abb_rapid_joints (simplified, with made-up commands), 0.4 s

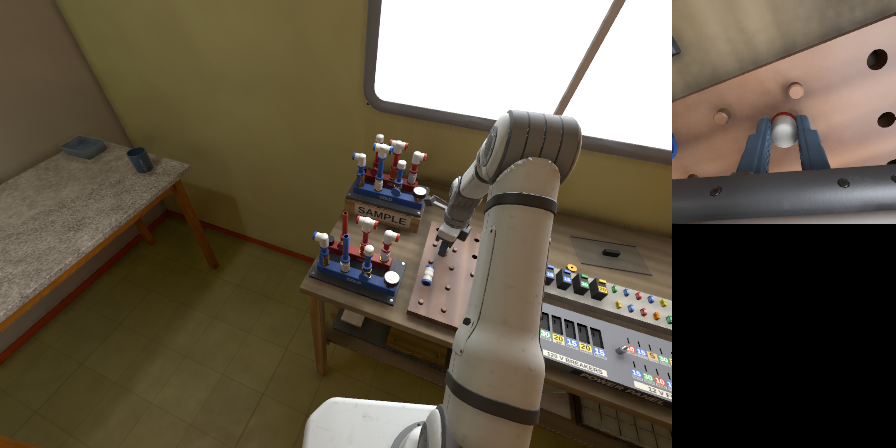R joints 13 49 94 0 38 -69, 623 -126 18, -1 0 -100, 83 -55 -1, 23. Torso joints 574. Base. Camera 4 156 743, 69 5 -72, 8 -100 0
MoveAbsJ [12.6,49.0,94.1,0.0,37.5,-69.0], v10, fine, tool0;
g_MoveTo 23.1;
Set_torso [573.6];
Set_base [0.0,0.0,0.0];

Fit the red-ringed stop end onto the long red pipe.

MoveAbsJ [9.9,42.3,95.8,0.1,42.4,-62.1], v200, fine, tool0;
g_MoveTo 0.0;
